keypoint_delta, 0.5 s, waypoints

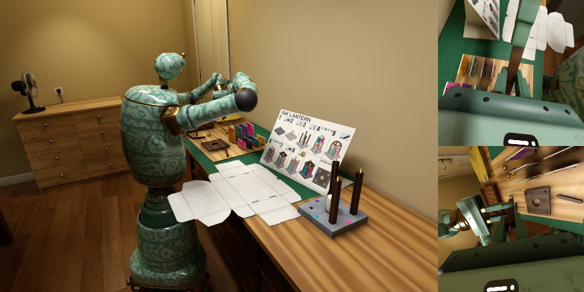R 43 373 1479, -26 69 68, 24 73 -64, 17. L 21 417 1525, 24 72 -65, -93 -1 -36, 17. Base. Camera 660, -2 39 92, 100 6 0

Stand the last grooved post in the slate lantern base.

R500500500504512489496488511 L501497505479502493518502508 B500500500
